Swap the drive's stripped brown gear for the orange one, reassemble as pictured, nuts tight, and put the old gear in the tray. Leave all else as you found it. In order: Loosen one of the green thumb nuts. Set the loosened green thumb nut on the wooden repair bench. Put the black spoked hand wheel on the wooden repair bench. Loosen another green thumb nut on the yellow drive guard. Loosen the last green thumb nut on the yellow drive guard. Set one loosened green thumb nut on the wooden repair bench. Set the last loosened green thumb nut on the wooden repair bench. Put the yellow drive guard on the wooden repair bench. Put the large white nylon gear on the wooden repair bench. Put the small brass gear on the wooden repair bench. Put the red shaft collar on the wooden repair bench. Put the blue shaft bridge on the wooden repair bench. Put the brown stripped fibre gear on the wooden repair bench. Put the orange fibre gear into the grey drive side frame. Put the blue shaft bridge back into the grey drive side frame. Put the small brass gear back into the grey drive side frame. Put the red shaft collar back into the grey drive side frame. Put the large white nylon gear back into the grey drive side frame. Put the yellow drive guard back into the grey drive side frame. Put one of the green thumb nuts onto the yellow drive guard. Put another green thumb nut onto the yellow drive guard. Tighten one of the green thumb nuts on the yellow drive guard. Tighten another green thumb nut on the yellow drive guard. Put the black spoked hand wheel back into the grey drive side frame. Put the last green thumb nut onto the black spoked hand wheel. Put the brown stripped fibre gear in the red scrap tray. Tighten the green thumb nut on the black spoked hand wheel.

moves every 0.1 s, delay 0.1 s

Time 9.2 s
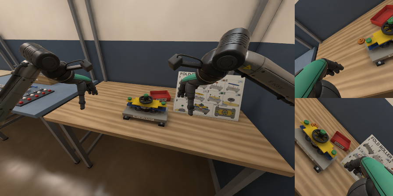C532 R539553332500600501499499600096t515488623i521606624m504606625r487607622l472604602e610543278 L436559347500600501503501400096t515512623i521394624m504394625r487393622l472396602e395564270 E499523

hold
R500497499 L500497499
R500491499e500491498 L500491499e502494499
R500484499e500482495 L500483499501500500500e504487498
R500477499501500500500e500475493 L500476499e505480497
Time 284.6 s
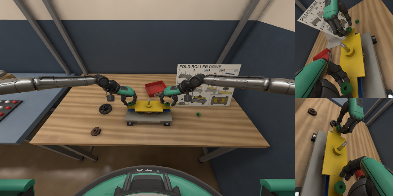C548 R532616346500600500409500542042t515518624i524574625m506576625r490540566l478539560e611537285 L475619347501600498409500458020t515472624i524437625m506438625r490457556l478458551e396538286 E500547

R500503500t500504499i500498499m500496499 Lt503482495
Rt500501500i500499500m500498500
Rt500505500i500498500m500498500
Rt500510499i499495500m500496499r500501498l501500498
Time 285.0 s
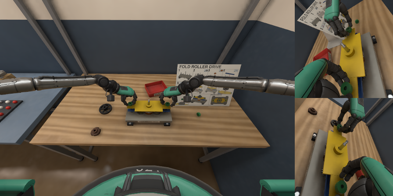C548 R532618347500600500409501542037t515520624i524572625m506573625r490540566l478539560e610537285 L475619347501600498409500458020t515472624i524437625m506438625r490457556l478458551e396538286 E500547

Rt499500500i500501500m500501500r500500501l501500500
Rt499500500i500499500m500498500r500500501
Rt500497501i501496501m500497501l500500501
Ri500496500
Rt500499500i500495500m500495500
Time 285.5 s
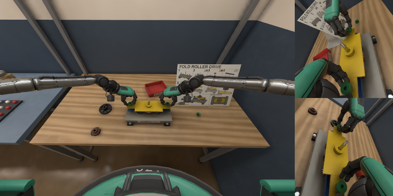C548 R532618347500600500409500542032t515523624i524570625m506570625r490540566l479539559e611537285 L475619347501600498409500458020t515472624i524437625m506438625r490457556l478458551e396538287 E500547

Ri500494500m500495500
Ri500495500m500495500
Ri500494500m500495500
Ri500499499m500495500
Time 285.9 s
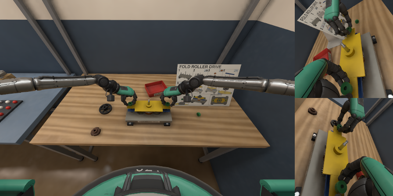C548 R532617347500600500409500542027t515522624i524563626m506564625r490540566l479539560e611537285 L475619347501600498409500458020t515472624i524437625m506438625r490457556l478458551e396538286 E500547

Rm500495500
Rt500505500i499496499m500498499r500500499
Rt501511498i499493498m500496497r500500497l500500498
Rt501516496i498490497m499493496l500500497
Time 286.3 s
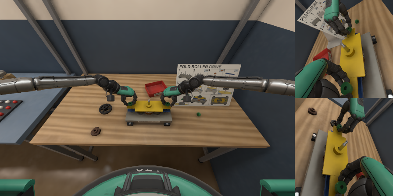C548 R532617347500600500409500542023t515524624i524562625m506562626r490540566l479539560e611537285 L475619347501600498409500458020t515472624i524437625m506438625r490457556l478458551e396538286 E500547

Rt501516496m499492496r500500497
R500500499i498489497m499491497r500500497l501501497 L500500499
R500501499t502515496 L500501499500501500500
R501501500500504500500r500500497l501501498 L500502499500504500500
R501501500500509500500t502516496r500500497l500500498 L500501499500509500500
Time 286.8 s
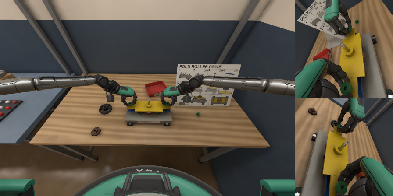C548 R532618347500600500409500542020t514526624i524561625m505561625r491540561l479540555e611538285 L475619347501600498409501458020t515472624i524437625m506438625r490457556l478458551e396538287 E500547

R501501499500518500500 L500501499499518500500
R501501499500526499500r499501497l500500498 L501501499499527500500e509521505
R501502499500530499500 L501501499500531499500
R500502498500534500500 L500501499500534499500t501482494
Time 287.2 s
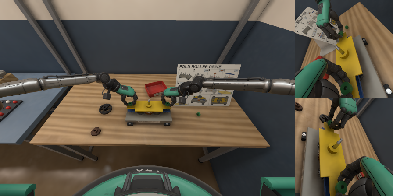C548 R532618347500600500422501563020t514526624i524561626m505561625r491540559l479540553e611535285 L475619347501600498402500481020t516472625i524437625m506438625r490457556l478458551e398543288 E500547

R500501498500538500500r500501499l500501498 L500501499500539500500e527508519
R500501499501542500500 L501501499500543501500
R500501499501547499500 L500501500500548501500
R499501498501552499500t504515496r500501499 L500501500499552500500e551504525
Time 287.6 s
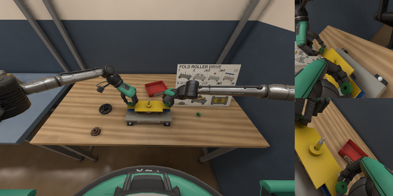C548 R532618347500600499464500593020t513526624i524560626m505561625r490541557l478541551e611539285 L475619347500600498406500534020t516472624i524437625m506438625r490457556l478458551e408547295 E500547

R499501499500553500500e470515524 L500500500499554500500
R498501499500553500500 L500500500500554501500e554496518
R498500498500553499500 L500500500500554501500
R497500498500553499500 L500500500500549501500
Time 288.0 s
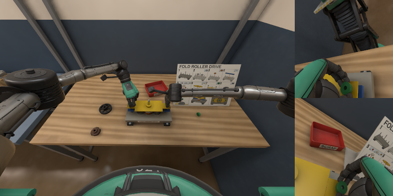C548 R533618347499600500537500593020t514526624i524560626m505561625r490542556l478541551e600545293 L475619347499600498455501590020t516472624i524437625m506438625r490457556l478458551e429548304 E500547

R497501498500553499500e459517518 L500500500500530501500
R496500498500548499500 Le509496502
R496500498499530499500 L500500500500502500500
R496500499 Lt499482495
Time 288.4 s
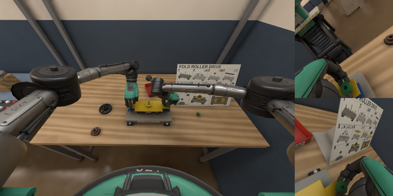C548 R533618347500600501590500543020t514527624i524561626m505561626r490542556l478541551e585552300 L475619347498600499499501600020t516472624i524437625m506438625r490457556l478458551e439547306 E500547

R497500499500502500500 L500500500
hold
hold
R496500500500498501500t502510498i498491497m500493497r500501500 L500500500500499500500t500487497i498508498m500505498
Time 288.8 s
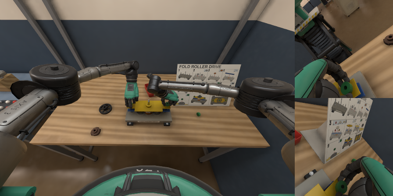C548 R533618347501600500594499534020t514527624i524561626m505562626r490542556l478541551e582553301 L475619347498600499500501600020t516472624i524437625m506438625r490457556l478458551e439547306 E500547

R496500500500497501500t501503499i500497499m500498499r500501500 L500500500500498500500t500496499i499502499m500501499
R497497499500495501500t500499500i500501500m500501500r500499500 L500497500501496499500t500501500i500499500m500499500
R498494499499493500500t500498500i500501500m500501500r500499500 L499495499501493498500t500501500i500499500m500499500
R499492499499488500500t500497500i499501500m500501500 L499492499501488498500t500502500i500498500m500498500
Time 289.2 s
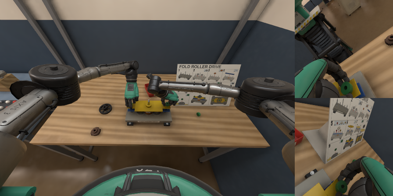C548 R533618347500600500593500537022t514527624i524563626m505563626r490542556l478541551e583553300 L475619347498600499497501600022t516473624i524436625m506437625r490457556l478458551e438547306 E500547

R500491499500481500500t500497500i500501499m500501499 L499492499501481499500t500502500i500498500m500498500
R500494499500466501500t500494500i500507499m500507499r500500502l500499501 L500495498500466500500t500506500i500493500m500492500r500501502l500501501e470498493
R500497499500452501500i500509499m500508499r500500504l500499503 L500499498500452500500t500504500i500494500m500493500r500502503l500501504e458499489
R501499500500445501500t501498501i500507500m501506500r500499503l501498507e540482479 L499500500500445500500t500502500r501503505l500501503
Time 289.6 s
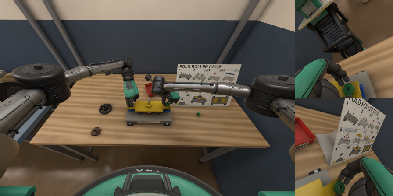C548 R533615346500600500578500563028t514523624i524566625m505566626r490542556l478541551e590549298 L475616346500600500468499595028t516476624i524432626m506434625r490457556l478459551e430546304 E500547

R501500499500443501500t501501501i500502500r500499506 L499500500500443499500r500501506l501501505
R500500499500443501500l500500503 L499499500500443499500r500500504
R500500499500444501500r500500504l500500502e532486473 L499500499500443499500r500500504l500500503e453492472
R501500499500447501500l500500502 L500500499501447499500l500500502
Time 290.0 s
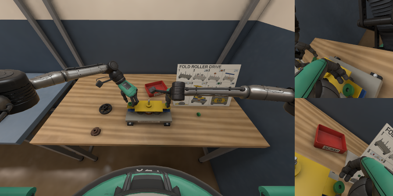C548 R533615346500600499508501600036t515521625i524572625m506572625r491540563l479539557e606543289 L475616346499600500409499542035t515478624i524428626m506428625r490459563l478460556e409545296 E500547

R502499500500451501500r500500502e515481486 L500500500501451500500r500500502e472480480
R502499501500458501500 L500500500501458500500
R501498502500466502500 L499500500501466500500r500500501l501500501e490477492
R501500502500471501500 L499500499500471500500
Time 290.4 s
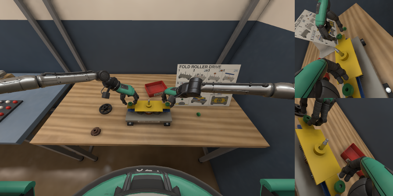C548 R533615346501600500441501581035t515522625i524572625m506572626r491540565l479539559e613536283 L475616347499600500404499473035t516478624i524428626m506428625r490459565l478460558e397538288 E500547

R501499502500473501500 L500499500500473500500l500501501e500475500
R500501501500473501500 L500501499500473500500l500501501
R500500501500472501500e498517502 L500500499500472500500
R500499500500471500500 L500499500501471500500
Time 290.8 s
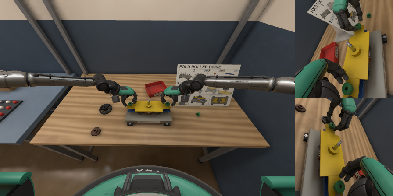C548 R533615346500600500414500551035t515522625i524572625m506572626r491540565l479539559e612535284 L475617346499600499422499437035t516478624i524428626m506428625r490460566l478461560e397529287 E500547

R500500499499471500500 L500499501501470500500
R499499500499466500500 L500499501501465500500
R499500500500455501500 L500499501500455500500e512513511
R499500500500447501500 L501500501501446500500
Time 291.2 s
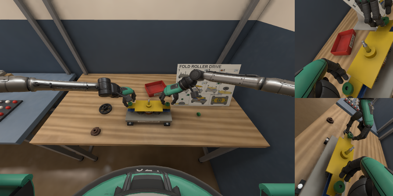C548 R533615346501600500400501510035t515522625i524572625m506572626r491540565l479539559e608541287 L475616346500600499457499410035t516478624i524428626m506428625r490460566l479461560e396533287 E500547

R500500501500443500500e457508530 L501500501501443500500e532513525
R500499501499443500500 L501500500500443501500
R500499500499443500500e448501527 L500499500500443501500
R500500499500443499500 L501500499500443501500
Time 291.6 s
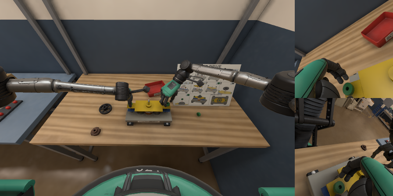C548 R533614346499600500423500436035t515522625i524572625m506572626r491540565l479539559e592546298 L475616346501600500534500406035t516478624i524428626m506428625r490460566l479461560e407539295 E500547

R500499500501443499500 L501500499499443501500e543518517
R500502501500452499500 L501503498499452501500
R501508501500472498500 L501508498499472501500
R501511500501489498500 L501511498499489501500
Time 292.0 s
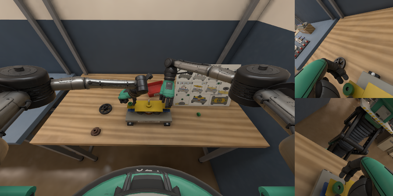C548 R533615346498600500490499401035t515522625i524572625m506572626r491540565l479539559e574546305 L475616347501600501590500457035t516478624i524428626m506428625r490460566l479461560e423546302 E500547

R501506500501497498500 L500507499
R501501500
hold
hold
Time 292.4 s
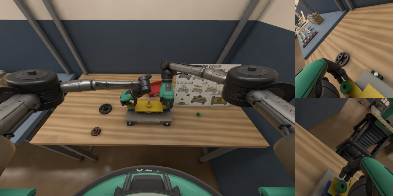C548 R533618346500600500500500400035t515522625i524572625m506572626r491540565l479539559e571547305 L475619346500600500594500466035t516478624i524428626m506428625r490460566l479461560e426549303 E500547

Rt500506500i500495500m500495500 Lt499495500i500506500m500505500
hold
Ri500495500m500494500 Lt500495500i500506500m500505500
Rt500505500i500495500m500494500 Lt500495500i500506500m500505500
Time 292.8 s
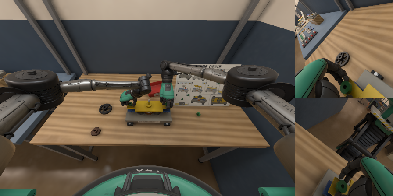C548 R533618346500600500500500400027t515526625i524568625m506568626r491540565l479539559e571547305 L475619346500600500594500465027t515474624i524433626m506432625r490460566l479461560e426549303 E500547

Rt500500499i500495500m500494500 Lt500495500i500501500m500505500
Ri500495500m500494500 Lt500498500m500505500
Rt500502499i499499500m500498499 Lt500497499i499504499m500501499
Rt500509498i499498499m500497498 Lt501491497i499508498m500503498r500500498l500499498
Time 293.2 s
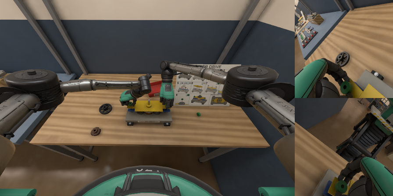C548 R533618346500600500500500400023t515526624i524563626m506564626r491540565l479539559e571547305 L475619346500600500594500465023t515472625i524433626m506436626r490460566l479461560e426549303 E500547

Rt501516497i499495498m500494497r499500497l500500497 Lt501487496i499510497m500505497r500500497l501500497
Rt502520495i499492497m499491496l501500497 Lt501488497i499509498l501499497
R500500500500510500500 L501500499500510500500t501488497m500506498r500500497l501499497
R500500499500530500500t501515496i499493498m500492497r500500497l501501498e520500495 L500500500500530500500r500500497e480487496
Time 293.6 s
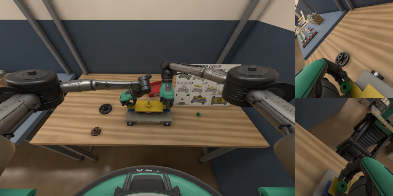C548 R533618346500600500499500400020t515529624i524563625m506564625r490540563l479539557e571547305 L475620346500600500593500464020t515471624i524435626m506436625r490460563l479461557e426549302 E500547

R500500499501547500500t501512497i499494499m500493498l501500498 L500500500500547499500t501487496i498509497l500500498
R500500499501554500500t501513497r500500497l500500498e546500485 L500500500500554499500t502485496i498510497m500507498r500500497l500500498e462481486
R500501499500555501500t502515496i498493498m500492497r500501497l500500498 L500500500500555500500t502483495m500507497l500500498
R500501500500555501500t502517495m500491496l500500498e549498476 L500500500500554500500r500499497l500499498e462484479
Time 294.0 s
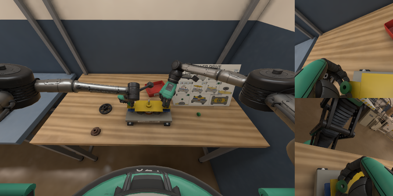C548 R533618346501600500437501422020t515528624i524563626m506564626r490540560l479540555e583547302 L475620346500600500551500414020t515471624i524435626m506436625r490460560l479460554e414543299 E500547

R501501500500555501500i498493497r500501497l500501498 L501500499499554500500l500499498
R501501500501555500500t502518495l500501498e544491471 L501500499499555499500r500499498l500499498e469485477
R501501500501552500500r500501498 L501500499499552499500
R501500499501546501500e527485479 L501501499500546499500e489482489
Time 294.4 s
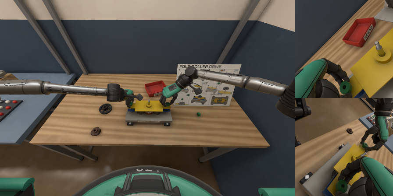C548 R533618346501600500401501489020t515529624i524563625m507564625r490541557l478541552e603545291 L475619346499600500475499403020t515470624i524435626m506436625r490459557l478459552e400536290 E500547

R501501500501542501500i499492498r500501499l500501499 L501501498499541499500i499511497r499499499e501472500
R501501500501535500500 L501501498499535499500
R501500499501528500500e505482496 L500501499499527499500e511479506
R501500499500523500500e502488499 L500500499499522500500e504497503
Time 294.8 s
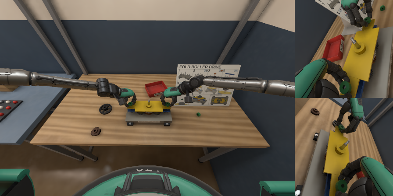C548 R533618346500600500410500544020t515529624i524563625m507564625r490542556l478542551e611538285 L475620346500600500427500431020t514470624i524436626m506435625r490458556l478459551e399526289 E500547

R501500500500521500500e499484502 L501500499499521500500
R501501499500521500500t501514496i499493498m499492497r499501500 L502501499499522500500e492529496
R500501499500525500500t502516495i498491498m499491497 L502500498499525499500e491538494
R500501499500531499500 L502500498499531499500e497541496
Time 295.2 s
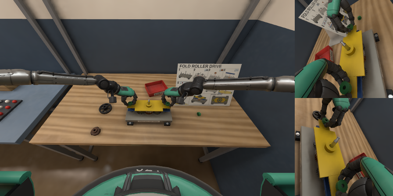C548 R533618346500600500428500570020t515529624i524564625m506564625r490543556l478542551e611532285 L475619347499600500410500457020t514471624i524436626m506436625r490458556l478459551e399530289 E500547

R501501499500535499500i498492498 L502500498499535499500
R501500500500541500500t503517495 L501500498499541500500
R500501500500548500500 L502500498499548500500
R500500500501553499500e476516521 L502500498499553500500
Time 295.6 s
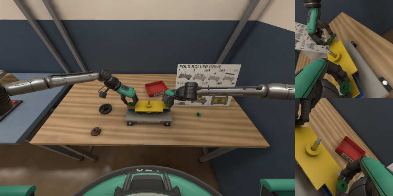C548 R533618346499600499474500597020t515529624i524563626m506564626r489543556l478542551e611537285 L475620347499600501400499509020t514471624i524436626m506436625r490458556l478459551e401543290 E500547

R500500500501555499500 L501500498499555500500
R500500500500556499500e462515527 L501500498499556500500
R500500500500556499500 L501500498499556500500t504483495i498509497r500499499
R500500500499556498500e458516522 L501500498499555501500e553496518
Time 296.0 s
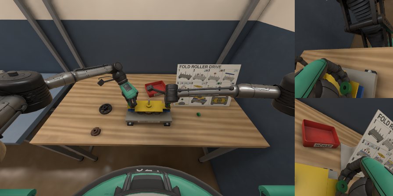C548 R533618346499600501550500587020t515529624i524563625m506563625r489543556l478542551e599544294 L475620347501600501436500577020t514472624i524437625m506437624r490458556l478459551e418548300 E500547

R500500499499556499500 L501499498500555501500
R500500499499544499500 L500499498500543501500i499508498m499504499
R500499498499522499500 L500499499499522502500
L500499499499507502500
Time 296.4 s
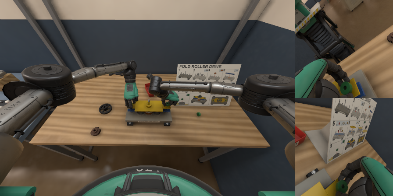C548 R533618346499600501593500536020t514528624i524563625m506563625r489543556l478542551e584551301 L475620346502600500498500600020t517472624i524437625m506438624r490457556l478459551e435547305 E500547

Rt502515496i499494498m500493497 Lt500481494
Rt502512497i499495498m500494498
hold
hold
